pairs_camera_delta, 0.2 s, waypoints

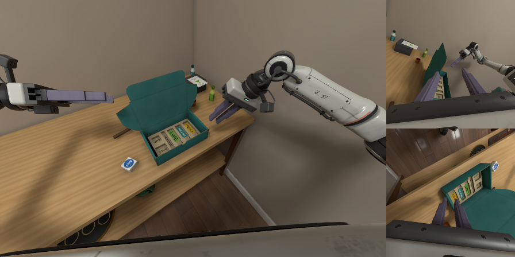R 88 -39 513, -49 45 75, -87 -30 -39, 22. L -266 -92 391, 95 -6 32, 32 11 -94, 67. Base. Head -4 50. Camera 507, 0 -64 -77

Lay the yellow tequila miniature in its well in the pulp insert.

R: position x=+46 y=-5 z=-17 rotation rx=+0.5 ry=-2.6 rz=+11.6 | L: position x=-6 y=-23 z=+54 rotation rx=+0.3 ry=+0.3 rz=+0.5 grip=-6 | base forward=+0 left=+0 turn_left=+0.0
